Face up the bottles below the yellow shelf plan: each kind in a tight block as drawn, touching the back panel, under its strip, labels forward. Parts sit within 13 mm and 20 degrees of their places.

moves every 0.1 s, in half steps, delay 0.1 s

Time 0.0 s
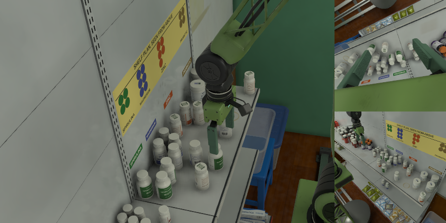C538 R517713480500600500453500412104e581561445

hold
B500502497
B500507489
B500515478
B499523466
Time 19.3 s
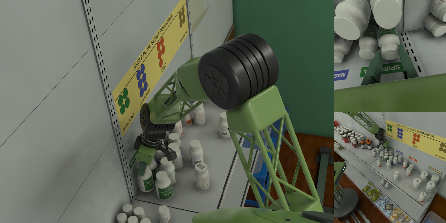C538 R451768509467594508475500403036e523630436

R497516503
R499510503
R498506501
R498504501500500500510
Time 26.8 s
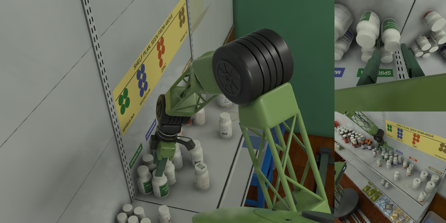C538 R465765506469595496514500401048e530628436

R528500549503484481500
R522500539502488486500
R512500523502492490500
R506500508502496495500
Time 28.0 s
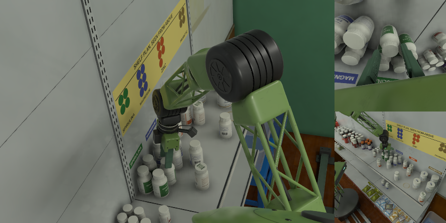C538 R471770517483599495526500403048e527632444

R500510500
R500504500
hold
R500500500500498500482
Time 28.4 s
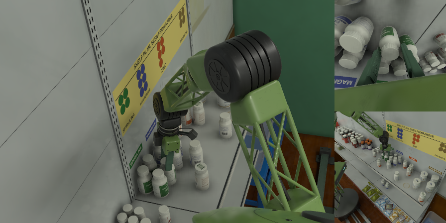C538 R471772517483598495526500403048e527633445

hold
R500500500500500500500
hold
hold
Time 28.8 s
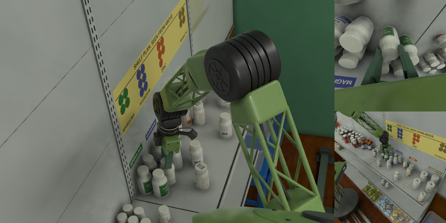C538 R471772517483598495527500404036e527633445

hold
R501486502500508500492
R501472502500516500500
R500466504500528500500
R500474509500542500500
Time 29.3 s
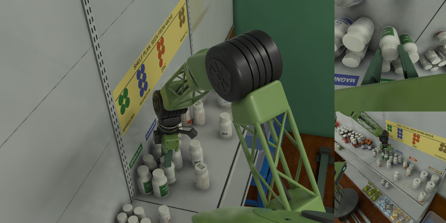C538 R471769517483599496521500402036e528632444

R500486511500552500500
R500494509500558500500
R498498505500560500500
R497500503502560499500
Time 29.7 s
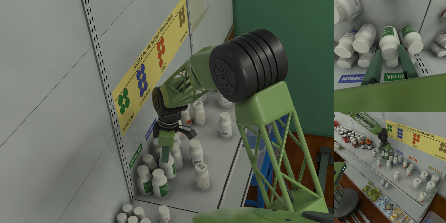C538 R471765519483599502485499401036e529630441

R496500502502560499500
R495500498500560500500
R495500498500556500500
R496498495500548500500
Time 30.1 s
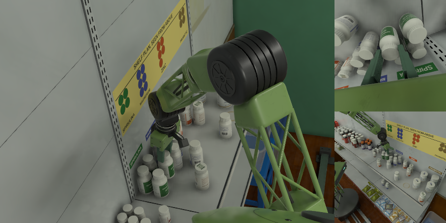C538 R470765519486599510444500417036e528629438

R497500497500534500500
R499502498500522500500
hold
hold
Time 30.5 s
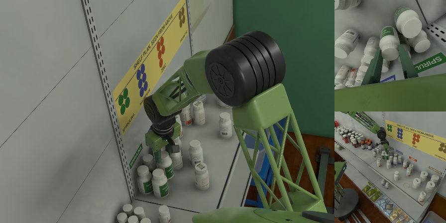C538 R469766519489599513424500436036e527629437

R500500500
hold
hold
R499508498
R499518498
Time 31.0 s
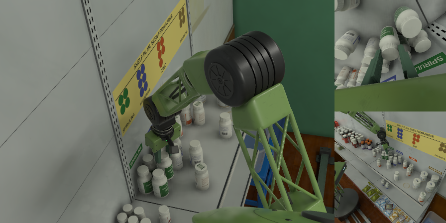C538 R469766519489599513423500436036e526629437

R497522497500502500500
R497520497
R497516497
R497512499
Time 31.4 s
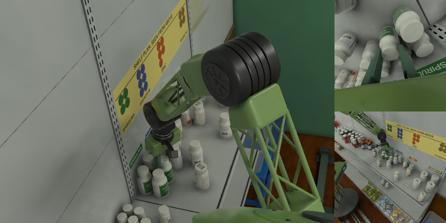C538 R469770518489599513422500437036e525630439

R499506498
R499504498500500500510
R500502500500500500509
hold
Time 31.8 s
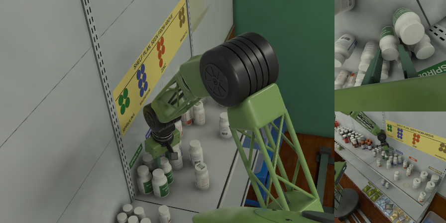C538 R468772518489599513422500437044e524631440

hold
hold
hold
R500482500
R498466501
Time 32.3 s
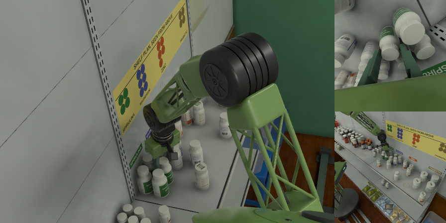C538 R468772518489599513422500437045e524631440

R498464510501500502500
R496474526504500505500
R491484552508500508500
R487492574513500510500
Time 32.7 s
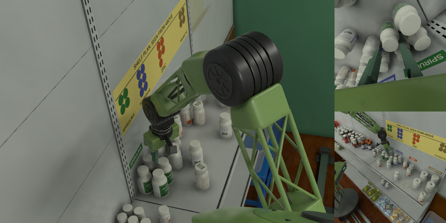C538 R468765521488598515422500437045e526630438

R483502589513500510500
R484502586513500510500
R486500567510500509500
R493500543508500508500
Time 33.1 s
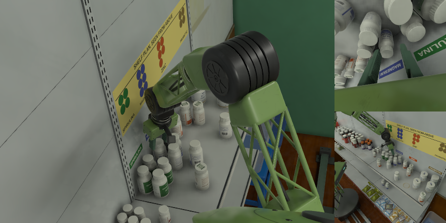C538 R464765538481596523423500437045e525633445

R497498519
R498500505503500501500
hold
hold
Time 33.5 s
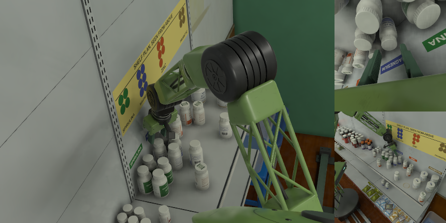C538 R463765543478594526423500437045e525635448

R500512500
R500524500
R500532500
R500528500
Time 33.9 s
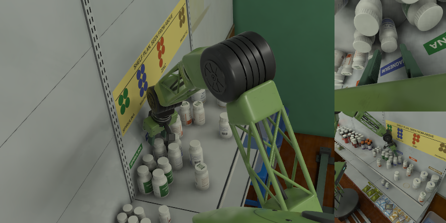C538 R463767543478594526423500437045e524635449

R500520500
R500512500
hold
hold
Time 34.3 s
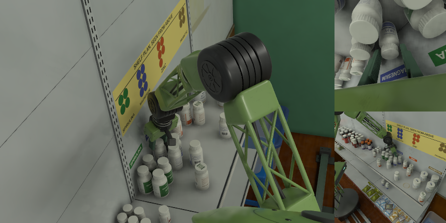C538 R463772543478594526423500437045e523637451

R500500500500500500485
hold
hold
hold
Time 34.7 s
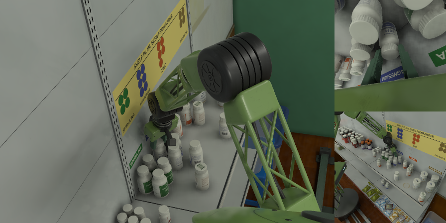C538 R463772543478594526423500437036e523637451

hold
R500500500500500500492
hold
hold
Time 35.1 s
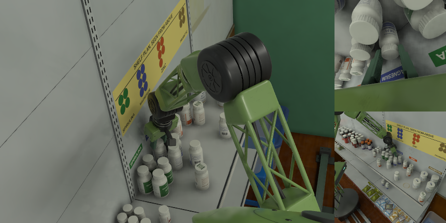C538 R463772543478594526423500437036e523637451

R500486500500494500500
R500474500500486500500
R499466498500474500500
R497470499500464500500
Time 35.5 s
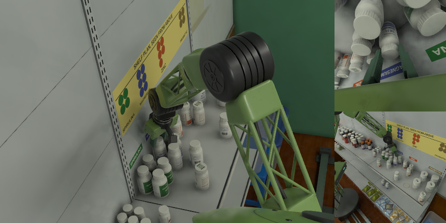C538 R463768543477594525427500431036e524636450

R497480499500454500500
R497492499500448500500
R497500497500446500500
R497500497500444500500
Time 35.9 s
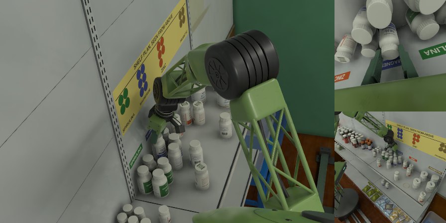C538 R463765543470594516455500411036e527636451

R498500496500448500500
R497500499498456501500
R499502498500468500500
R499502498500480500500
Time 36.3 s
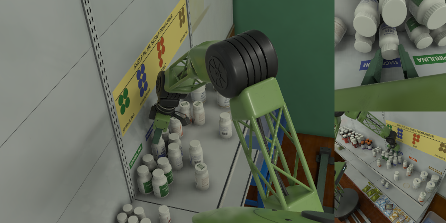C538 R462765542466594503489500401036e527638456

R499502498500490500500
hold
hold
hold
R500512500
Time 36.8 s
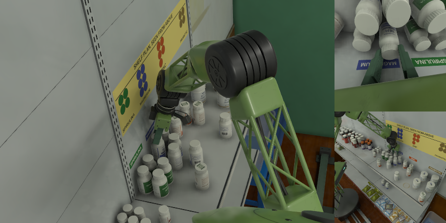C538 R462765542466594501495500400036e527639457

R500522500
R497526503
R495522502
R496516502
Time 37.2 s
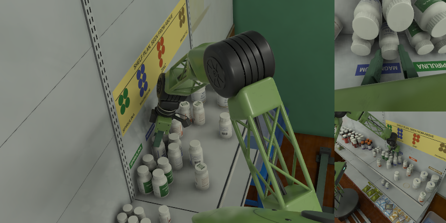C538 R462769542466594501495500400036e526640459

R498510501
R498504501
R498504501500500500510
R500502500500500500509
